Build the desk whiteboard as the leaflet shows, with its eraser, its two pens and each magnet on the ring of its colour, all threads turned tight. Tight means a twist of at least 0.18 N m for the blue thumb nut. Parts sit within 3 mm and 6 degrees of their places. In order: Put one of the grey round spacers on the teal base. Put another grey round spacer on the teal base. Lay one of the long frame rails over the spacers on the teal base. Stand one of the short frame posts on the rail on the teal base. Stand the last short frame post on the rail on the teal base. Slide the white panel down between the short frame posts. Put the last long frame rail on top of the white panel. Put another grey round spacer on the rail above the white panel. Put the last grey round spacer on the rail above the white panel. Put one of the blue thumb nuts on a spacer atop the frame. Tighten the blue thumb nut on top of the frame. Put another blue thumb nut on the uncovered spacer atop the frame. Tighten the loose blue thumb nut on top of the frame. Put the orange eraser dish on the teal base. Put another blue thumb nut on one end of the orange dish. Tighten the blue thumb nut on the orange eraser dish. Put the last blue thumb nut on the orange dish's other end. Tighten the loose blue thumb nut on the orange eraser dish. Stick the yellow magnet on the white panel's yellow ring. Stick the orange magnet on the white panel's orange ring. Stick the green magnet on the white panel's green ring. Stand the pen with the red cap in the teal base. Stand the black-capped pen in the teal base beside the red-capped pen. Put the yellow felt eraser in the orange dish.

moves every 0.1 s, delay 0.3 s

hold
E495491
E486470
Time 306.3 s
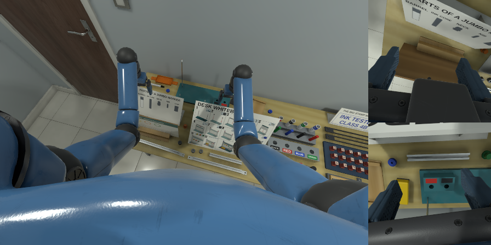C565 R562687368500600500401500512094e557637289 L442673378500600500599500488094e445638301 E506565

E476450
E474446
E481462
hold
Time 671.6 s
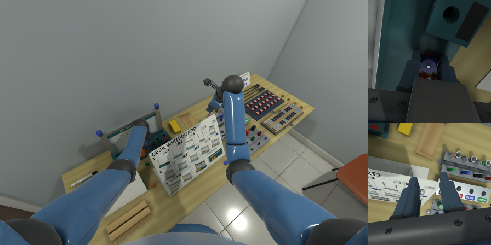C552 R533644390480590538552476582033e549635301 L443722376500600500571500430033e444634302 E500552

L500487499500499500500
L500474499500498500500
L501470498499498501500
L504471496498498501500
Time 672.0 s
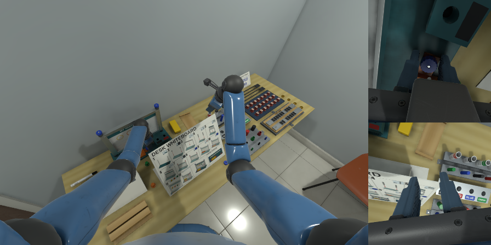C552 R533644390480590538552476582033e549635300 L443722376500600500571500429033e444634302 E500552

L511474493495498503500
L518478490493498505500
L523480490492496507500
L525480492491493508500
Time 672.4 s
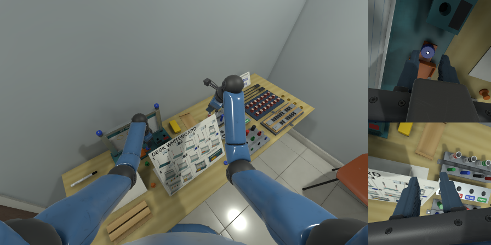C552 R533644390480590538552476582033e549635301 L443710375499600499573500432033e445638297 E500552

L524481494493492507500
L521483495496492505500
L518486496498494504500
L515489497500496503500
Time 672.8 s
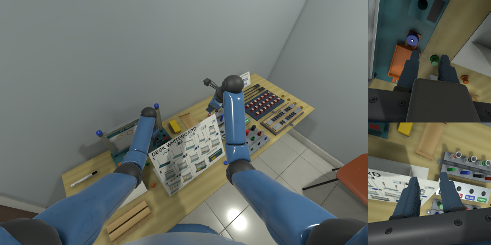C552 R533644390480590538552476582033e549635300 L452701371490599487577500437033e450635300 E500552

L508494499
L502498499
hold
L500500500
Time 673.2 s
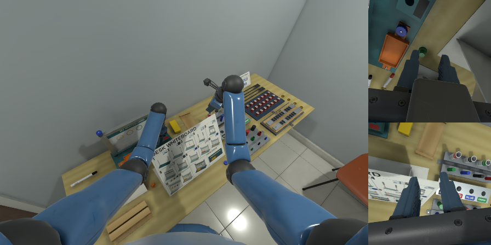C552 R533644390480590538552476582033e549635300 L461694370484597483583503444033e455634301 E500552

hold
hold
B502498500
B506491501
B513480502
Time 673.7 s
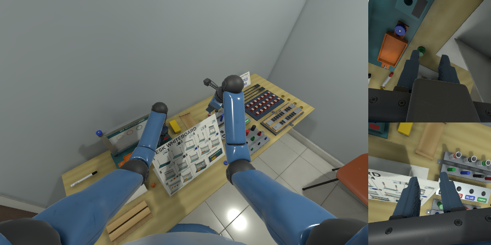C552 R533644390480590538552476582033e549635300 L461694369484597483583503444033e456634301 E500552

B520471503
B525465504
B526462504
B526461504
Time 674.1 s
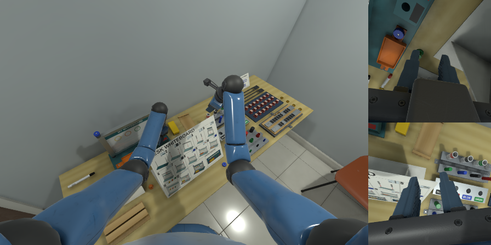C551 R534643391481590539552476582033e550635301 L462694370485597483583503444033e456634301 E500552

B524465504
L498498498500500500500 B520471503
B515479502
B508489502
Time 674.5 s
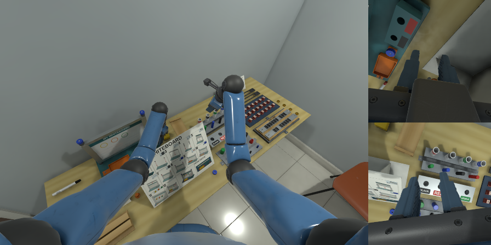C552 R533645390480590538552477582033e548635300 L461694369484597483583504444033e455634300 E500552

hold
hold
hold
hold
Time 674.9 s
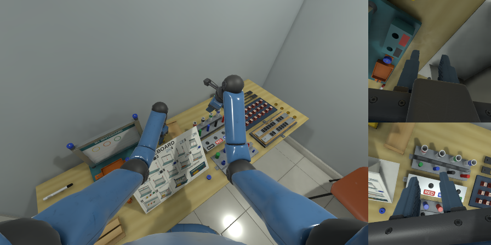C552 R532645390480590538552477582033e547634299 L461694369484597482583504444033e454633300 E500552

hold
hold
hold
hold
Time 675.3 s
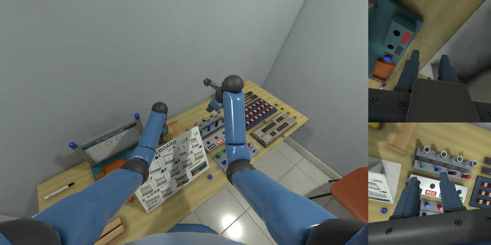C552 R533644390481590539552476582033e550635301 L462694370484597483583503444033e457634302 E500552

hold
hold
R497495508499500497500 L506499513504500499500
R495491518497500494500 L514497528509499498515
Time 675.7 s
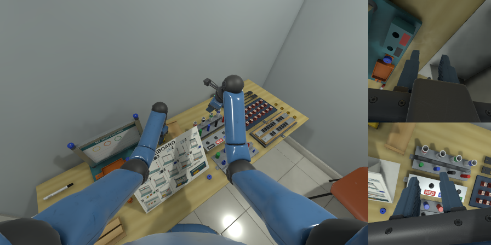C552 R533644390480590538552477582033e549635300 L461694369484597482583504444033e455634301 E500552

R493488523496501493500 L522494538512499497500
R491486523496501492500 L527492541513499496500
R490483519496501492500 L533489540514498495500
R490483514497500493500 L537486537515497494500
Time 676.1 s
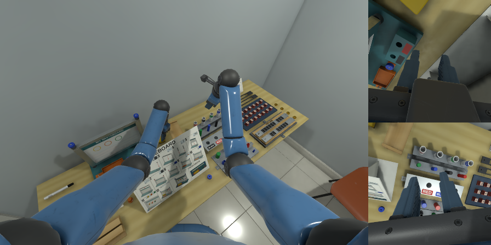C552 R531642395486592536551476583033e547631305 L465693378486599491584507445033e457631304 E500552

R493485510498500494500 L541483532515497493500
R495488508499500496500 L546483527514497493500
R498493504 L548484521512496493500
R499498501500500499500 L550486516511496492500
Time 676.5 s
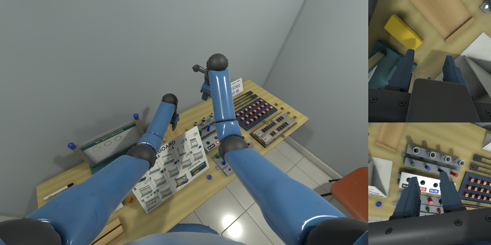C552 R527635403497595530549475584033e542619315 L481688394494599511586511450048e462624310 E500552

L552488508509496491500
L553490501507496491500
L552495493505495491500
L550500485503495491500
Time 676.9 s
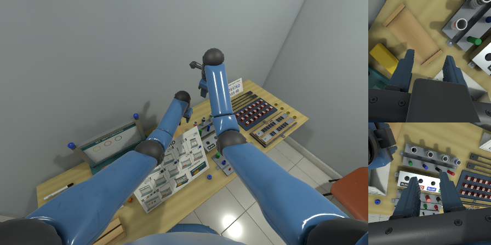C552 R526633405500596529548474584033e539614318 L502682403504596528590509457048e470619312 E500552

L546506477500496492500
L541510470498496494500
L534515465495496495500
L528519460493496497500
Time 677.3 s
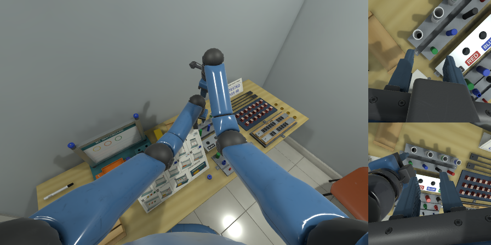C552 R526633405500596529548474584033e539614318 L522680400513593535593500464048e478619309 E500552

L522521456492497499500
L516523453492497500500
L510522453492497501500
L505522452491498503500
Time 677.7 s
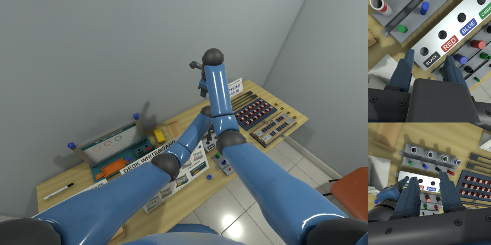C552 R526633405500596529548474584033e539615318 L539687382518594528595491471048e483623301 E500552

L501521451491498504500
L497520450491498504500
L493519452491498505500
L491516456493498505500
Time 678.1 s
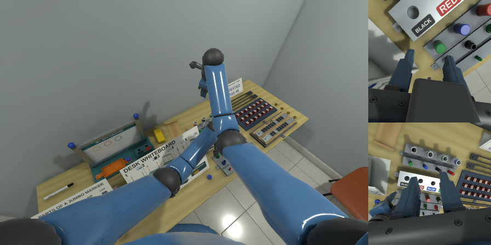C552 R526633405500596529548474584033e539615318 L543697361514598517597491476048e484631292 E500552

L491513462494498505500
L491510468495499505500
L492507474496499504500
L493505480497499503500
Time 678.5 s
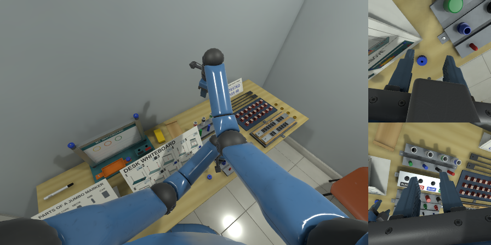C552 R526633405500596529548474584033e539614318 L540705343507600507598494479048e481638282 E500552

L496502489498500502500
hold
L500500500
hold
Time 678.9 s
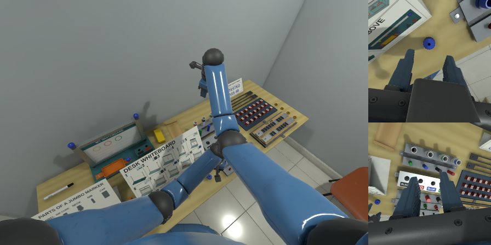C552 R526633405500596529548474584033e539615318 L536708331501600501598499481048e478642276 E500552

hold
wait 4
L501510500
L501522499
L500528499
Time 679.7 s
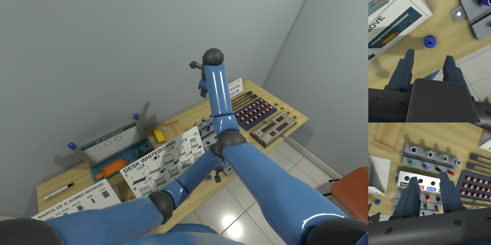C552 R526633405500596529548474584033e539615318 L536708330500600500598500481048e478642276 E500552

L500528499
L500525499
L500522499
L500516500
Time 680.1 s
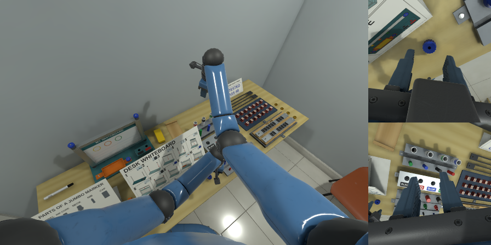C552 R526633405500596529548474584033e539615318 L536716330500600500598500481048e479641277 E500552

L500512499
L500506500
hold
hold
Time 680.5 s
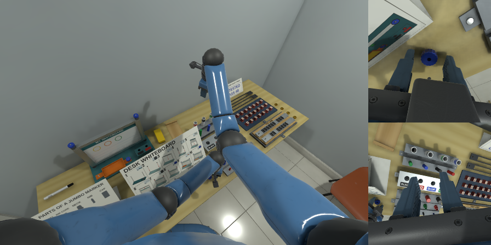C552 R526633405500596529548474584033e539615318 L536726330500600500598500481048e482639279 E500552

hold
L500500499500500500470
hold
hold
hold
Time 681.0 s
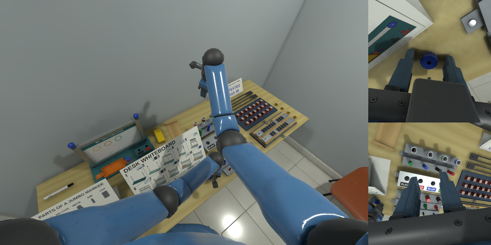C552 R526633405500596529548474584033e539615318 L536728330500600500598500481048e482638280 E500552

hold
hold
hold
hold
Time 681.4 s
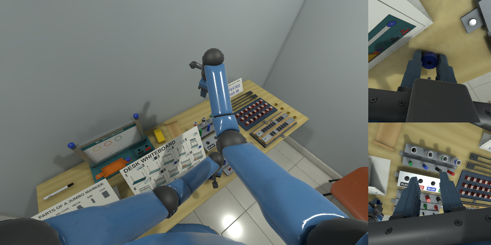C552 R526633405500596529548474584033e539615318 L536728330500600500598500481027e482638279 E500552

L500486500
L500473501
L501470505501499498500
L501471511502497496500
L503469522504495493500
L506467533506494490500
